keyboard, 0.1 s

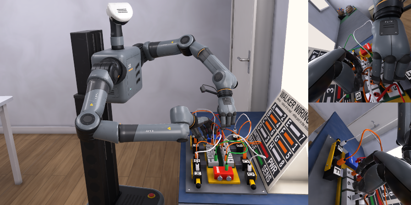R 200 534 1150, 45 89 7, 44 -29 85, 22, tips 17 27 124, 25 66 125, 6 66 124, -16 81 121. L 274 488 1138, 0 100 0, -3 0 100, 0, tips 17 -41 108, 24 -51 110, 6 -45 63, -14 -42 56. Base. Camera 623, -1 30 95, 100 5 0

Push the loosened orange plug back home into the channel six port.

R> a2 r1 s1 L> a1 r1
